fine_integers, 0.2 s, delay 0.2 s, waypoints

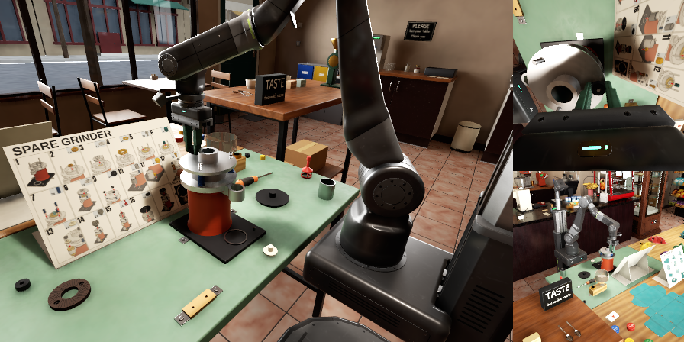R 536 153 229, 0 0 -100, 100 4 0, 25. Base. Camera -53 606 515, 56 -71 -43, -77 -64 5
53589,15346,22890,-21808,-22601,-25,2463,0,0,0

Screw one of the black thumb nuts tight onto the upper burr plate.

53543,15275,22964,-29773,-10032,-17,43,-18,-11,0
